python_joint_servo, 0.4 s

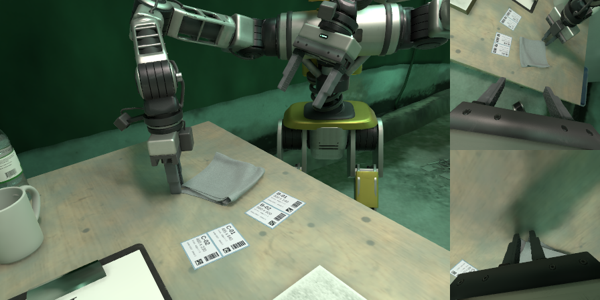R joints -60 135 46 84 -66 71 -75, 501 -318 913, 0 0 -100, -98 -21 0, 19. L joints 117 20 -93 115 -89 59 -113, 373 -82 1052, 32 -47 -82, -61 -77 20, 78. Torso joints 356. Camera 1009 -69 1255, -86 -24 -45, -22 97 -10
right.servo_j([-1.053, 2.348, 0.795, 1.465, -1.156, 1.248, -1.316])
right.gripper.move(0.019)
left.servo_j([2.037, 0.347, -1.620, 2.011, -1.550, 1.028, -1.980])
left.gripper.move(0.078)
torso.move(0.356)

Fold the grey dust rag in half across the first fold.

right.servo_j([-1.068, 2.350, 0.797, 1.436, -1.153, 1.246, -1.364])
right.gripper.move(0.006)
left.servo_j([2.036, 0.346, -1.619, 2.008, -1.548, 1.028, -1.982])
